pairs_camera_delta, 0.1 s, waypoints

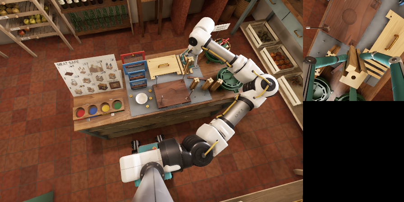R 253 -250 937, 0 34 94, -21 -92 33, 32, tips 0 -20 198, 21 11 199, -21 11 199. Base. Camera 1069, 0 -36 -93

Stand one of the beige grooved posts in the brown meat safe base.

position x=+0 y=+31 z=+81 rotation rx=+0.0 ry=-0.1 rz=+0.0 grip=-14 thumb thumb_x=+0 thumb_y=+8 thumb_z=-2 index index_x=-16 index_y=-7 index_z=-5 middle middle_x=+16 middle_y=-7 middle_z=-5 | base forward=+0 left=+1 turn_left=+0.0
